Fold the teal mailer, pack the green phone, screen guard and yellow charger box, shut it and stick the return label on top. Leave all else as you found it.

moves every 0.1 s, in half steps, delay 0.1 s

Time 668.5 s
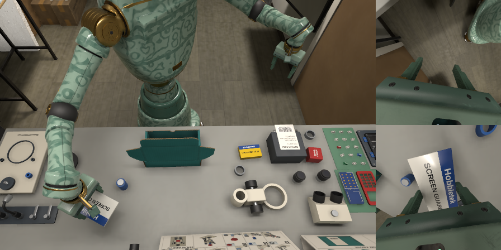C558 R423701299500600500457500410081e396665364 L606700445500600500423500564076e581666510

Re493492499 L499496501
R500488500e460440494 L497486500e521450519
R500470500e437382490 L497470500e531404528
R497456503e444356488 L500456503e524390524
R497456503e465370491 L500458503e514406515
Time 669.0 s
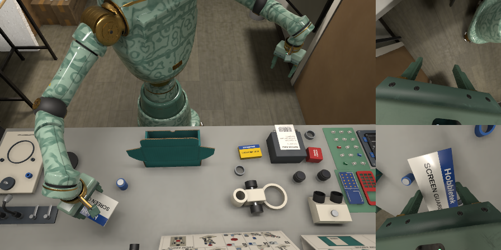C558 R423699299499600500457500410081e389652363 L606697445500600500423500564076e585656513

R497468500e481400491 L500470500e509428508
Re491436492 L500488500e507454504
Le504480504
hold
hold
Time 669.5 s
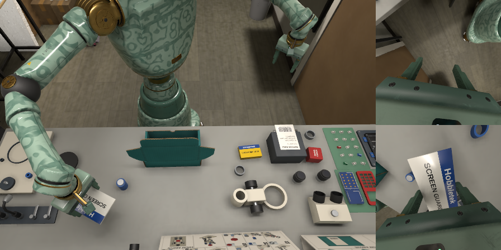C558 R423692299500600500457500410081e384630361 L606691445500600500423500564076e587640515

hold
hold
B500501495
B500503485
B501506474
B501508463
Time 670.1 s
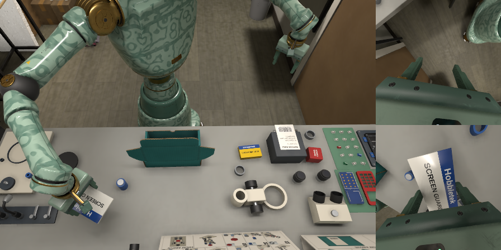C558 R420692301500600500455500411081e382630363 L606691443500600500424500565076e588640513

B502510452
B502512443
B502514435
B502516429
B503517424
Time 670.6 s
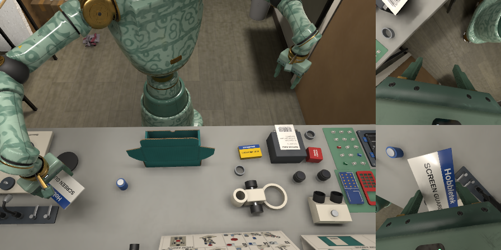C558 R393692314500600500440500420081e368630382 L602691420500600500438500578076e598640492

B503517421
B503517420
B503517420
B503516423
B503515427
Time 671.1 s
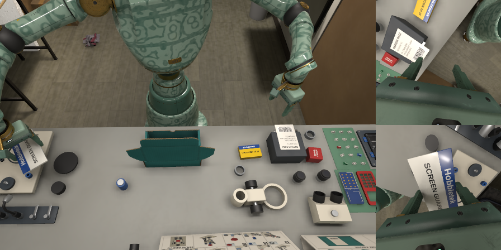C558 R357692346500600500419500441081e352630418 L588691387500600500463500593076e604640457

B503514433
B502513441
B501511450
B501509460
B501506471
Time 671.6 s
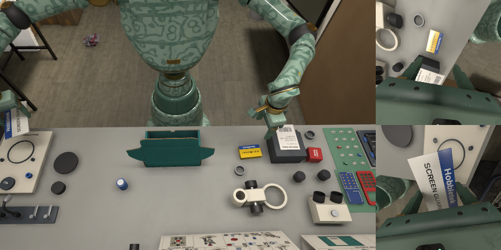C558 R336692377500600500408500461081e348630449 L570691364500600500485500599076e602640429

B501504483
hold
hold
hold
hold
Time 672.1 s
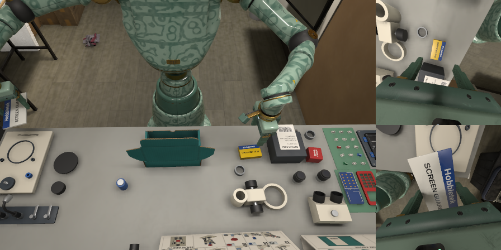C558 R332692386500600500406500467081e348630456 L564691359500600500491500600076e601640421

R556504491500492500500 L504538504500498500500
R614506483500482500500 L510574506
R640508480500474500500 L510576506
R640506480501468499500 L509556505500498500500
R639510479501464499500 L502530504
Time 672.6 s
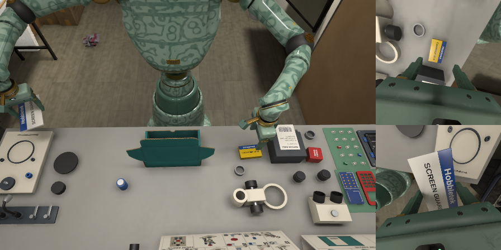C558 R351693383499600500410499456081e349632455 L566702360500600500490500600076e600645424

R637508477500464497500
R639508479500464497500
R639508479501464499500e544560441
R639508479500464500500e554558433
R639506479499464499500e559552430
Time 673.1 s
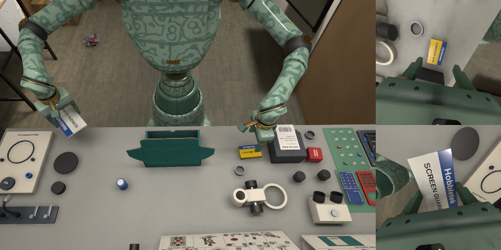C558 R388695378500600500429500429081e357646443 L566706360500600500490500599076e599646424

R637506477499464499500e566544428
R637508477501466499500e573538426
R639508479500466500500e582532425
R638506480499464499500e589528432
R636506479499464499500e597524436
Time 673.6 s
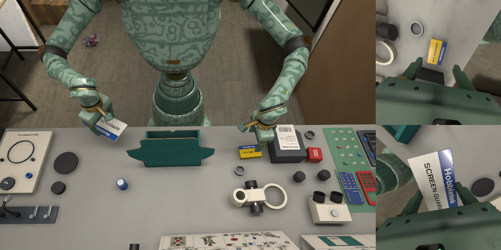C558 R425698372500600500456500410081e376658424 L566706360500600500489500599076e600646424

R636506479500466497500e605520441
R637508477499466499500e612516449
R637508477499464499500e619512459
R636510479499464499500e627510468
R632512480499468499500e626504478
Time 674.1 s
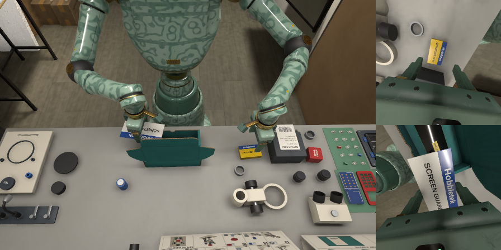C558 R462699366500600501487500401081e405662409 L566706360500600500490500599076e599646424

R611516483499480499500e607500490
R580520488499490499500
R542514495
hold
hold
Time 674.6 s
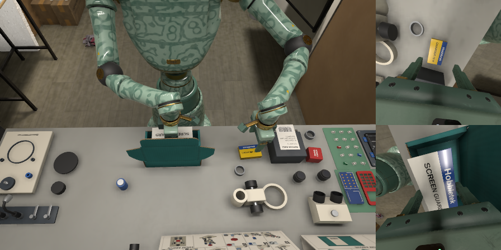C558 R487703363499600500505500400081e430662406 L566706360500600500490500599076e599646424

hold
hold
hold
R497500500
hold
R497500500
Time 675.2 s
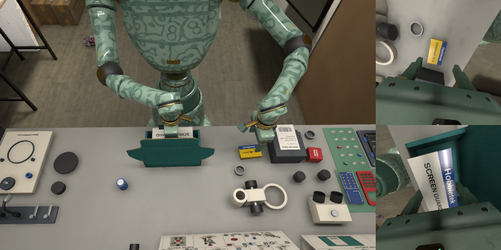C558 R487704363500600500504500400081e430662406 L566706360500600500490500599076e599646424

hold
hold
hold
R501540490 L500526497
R502580480 L501554493
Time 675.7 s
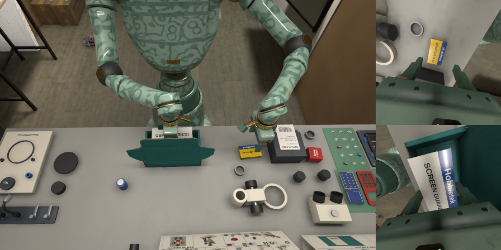C558 R487704363500600500504500400081e429662406 L566707360500600500490500599076e599646424

R502594483 L501566493499498501500
R501582493 L500564494499498501500
R499556501 L500560497
R500530503 L499552499
L497538500
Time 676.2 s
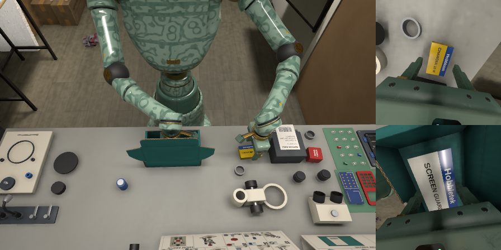C558 R487724360500600500504500400081e434665409 L567724359500600500489500599076e595653424

R500502500499500499510 L500524500
R499500501499500499509 L501512501
hold
hold
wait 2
L499498501500500500460
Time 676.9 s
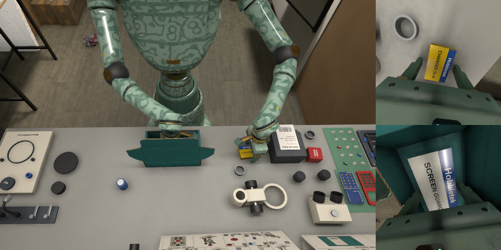C558 R487725360500600499504499400090e434666410 L567728359500600500489500599076e593656424

L499498501500500500460
L500500500500500500460
L500500500500500500490
L500500500500500500490
L500500500500500500490
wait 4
R500444506 L493450507
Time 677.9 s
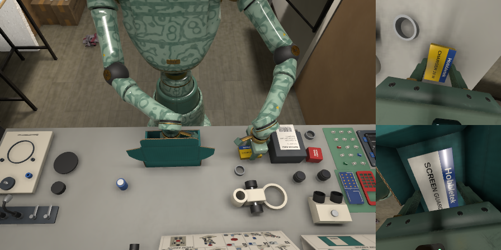C558 R487725360500600499504499400090e434666410 L567728359500600500489500599053e592656424

R495392512501500499500 L484402515
R470378519500500494500 L465388528500502500500
R439396526501500490500 L440406538
R412414524503500484500 L415434542503504500500
R396424518503500481470 L396458542503506500500
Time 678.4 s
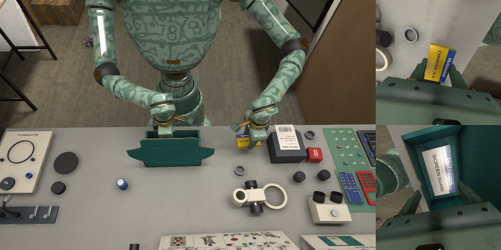C558 R481703364505600499504499400090e423665408 L559709363500600499489501599053e598649425

R390426513503500481500 L383476536503506500500
R393424510503500481460 L378484526501506501500
R394422508503500481465e395462519 L377490512500506500500
R397424508503500484460e407460524 L378496502500506500500
R412434505502498489500e425462522 L378498496
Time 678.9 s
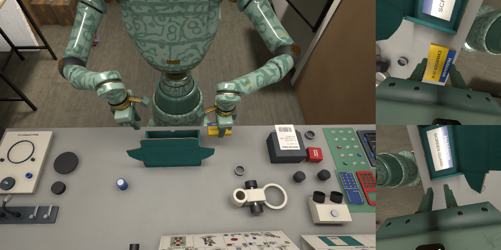C558 R453683366522598500504499400025e392659412 L529702370500600500494500600053e587649414

R434450503501500490500 L379500492499504501500
R463472502502500494500 L380502485
L383504479
R499498501 L401504479
L427504486500500503500
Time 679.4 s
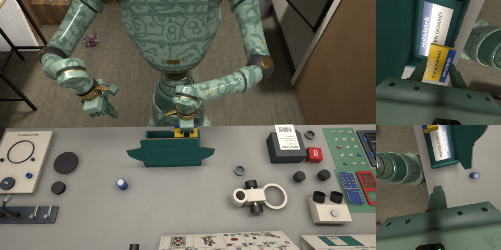C558 R439672367529596501504500400000e380652415 L497703366501600500497500600053e560650402

L461502492e460506500
hold
hold
hold
L498536485499500499500
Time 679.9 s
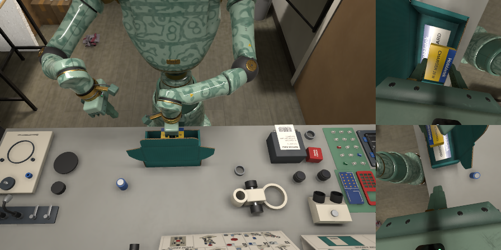C558 R439672367529596501504500400000e380652415 L487704364499600500497500600053e550651401

L497572470
L499586477
L499576492
L500552500
L500528500
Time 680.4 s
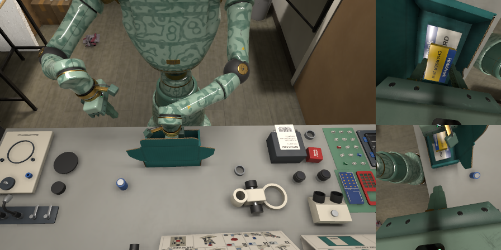C558 R439672367529596501504500400000e380652415 L487720360500600500498500600053e544656404

hold
L501502501500502500512
hold
hold
hold
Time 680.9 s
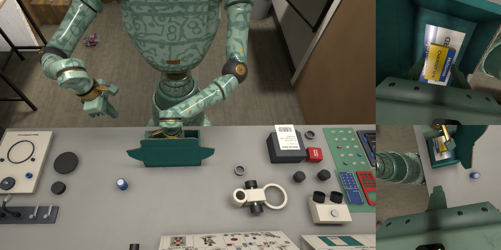C558 R439672367529596501504500400000e380652415 L487723360500600500499500600065e543658405

L500500500
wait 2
R519456493 L501452508
R541414483499500499500 L504406517
R565408472500500497500e540436437 L524390524499500504500
R583430466501500496500e563454438 L546402530499500510500
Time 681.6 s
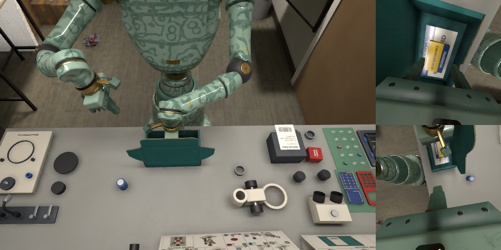C558 R444661364529596501504500400000e381645410 L487711362500600499498501600065e546655403

R597458460500502494500e582476444 L570418524500500516500
R606480455498502493500e594494454 L586426512500502521482
R610494453499502492500e604504464 L592432501500502521500
R612498455499502492500e609504471 L594434490500500521474
R609500455498502493500e612502479 L592434477500500521500
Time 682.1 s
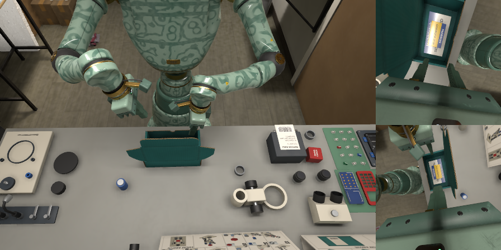C558 R471653354535594502504501400000e403638396 L507690366483598497498503600037e573650406

R610502453497502492500 L589438466497502521494
R610506453497502492500 L574452443498502520500
R605514457498502493500 L555470423498500517500
R584522462497502495500 L528486420498500514500
R559528472 L509500433498500509500
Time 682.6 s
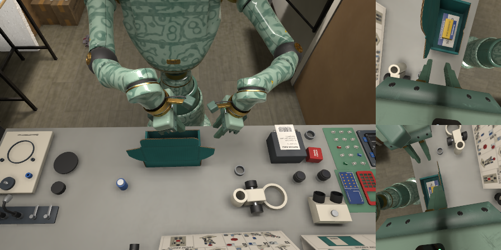C558 R500655342540592503503501400000e434635393 L526678352465594496498504600031e587644411

R530518487 L501504463
L499502489
hold
hold
R502506491 L488522495504494501497
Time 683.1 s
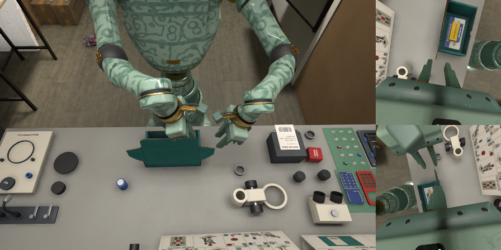C558 R506658340541591501502500400000e442632394 L527679345463593495498504600031e583644409

R503512484 L478546491509490502493
R502522489 L477550493
R500528497500500500500 L483540498501498499497
R500528503 L489526501
R499524504 L493516502500498500479
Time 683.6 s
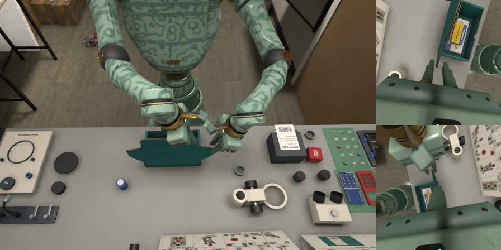C558 R506663338541591501503500400000e444632394 L523689343463593498494500600021e578648408

R499520504 L496508502
R499514504
R499506507
R499502510
R500500521
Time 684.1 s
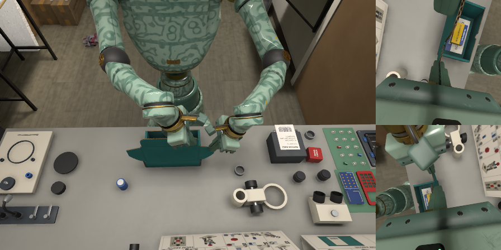C558 R506667339541591501502500400000e442636395 L522690344463593498493500600002e577649408

R501504533
R499510537
R500516540
R499524537
R501532533 L498504496500498500500
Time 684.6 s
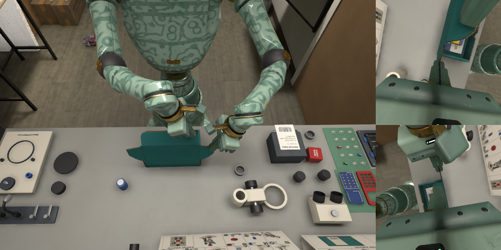C558 R506669347541591500502499400000e438644397 L522690344462593498494500600002e577649408

R502538525
R501540520
R501540511
R502538507
R500532503
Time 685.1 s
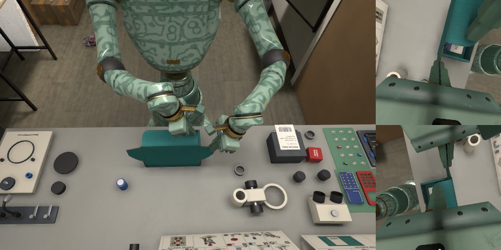C558 R506677352541591500502500400000e435652400 L522690344462593497494500600002e577649408

R500522500
R500500500
R500474500
R501448487
R490436478502498504510
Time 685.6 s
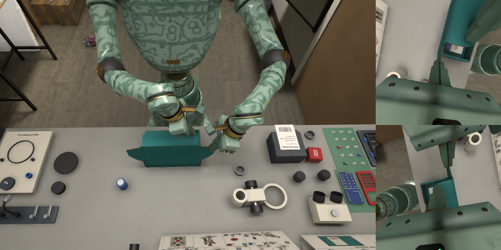C558 R506676353541591501502500400000e434653400 L522690344462593497494500600002e577649408

R439442484502498525508
R384458496499500547505
R355470498498500551500
R351478494500500540507
R360494486503500503500
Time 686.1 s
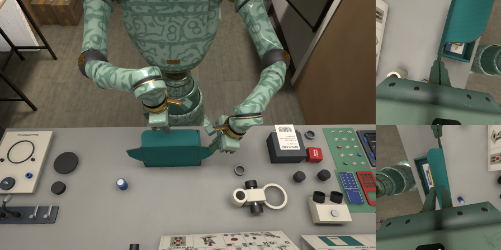C558 R482664350512599499503499400021e426638393 L522690343462593497494500600002e577649408

R374510480504500466507
R384532475503500454500
R396548472501500463500
R425560476500500479500
R454560483
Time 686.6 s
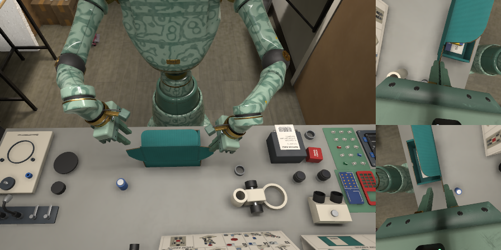C558 R452671343537593501503500400028e401647400 L522690343462593497493500600002e577649408

R478540491
R494516498500500503503
hold
hold
hold
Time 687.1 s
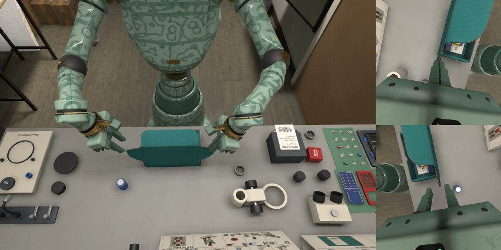C558 R448678341538593501503500400031e400652403 L522690343462593497494500600002e577649408

hold
hold
hold
R500498500
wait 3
R510522501500500500497 L499504501500500500508
R518544500500498500500 L499504501500502500500
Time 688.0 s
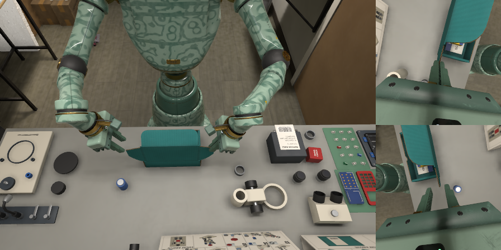C558 R448678341537593501503500400031e400652403 L522690343462593497494500600002e577649408

R521550500500498500497 L497504500
R517540502 L497504500500502500500
R511528502499500499497 L497504500500502500500
R507518501 L496504502500504500500
R503508500500500500497
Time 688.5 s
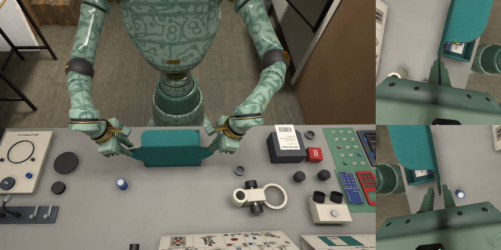C558 R452688341538593502504500400022e404657405 L522690343462593498495500600002e577649408

L494504500
R500498500499500501497 L494504500500502500500
R499498501499504501500e503508505 L496504502500498500500
R499500510500526500497 L496504510500478500500
R503500518500550500500 L495504517500456500500
